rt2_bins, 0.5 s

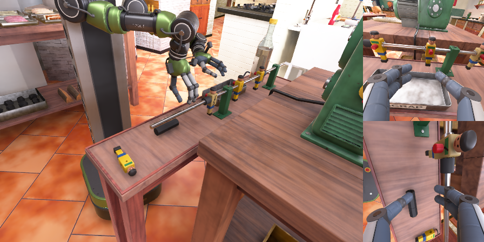R 481 141 112, 38 8 -92, 91 16 39, 42, tips 0 -30 145, 12 29 146, -12 29 146. L 364 410 117, 92 16 -35, 17 -99 0, 46, tips 0 32 145, 12 -31 147, -12 -31 147. Base. Camera 983 -238 466, -65 48 -58, 55 83 6

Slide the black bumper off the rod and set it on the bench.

0 155 161 133 127 121 126 170 128 128 128 128 128 128 128 128 128 128 128 128 128 128 128 161 128 128 128 128 128 128 128 128 128 128 128 128
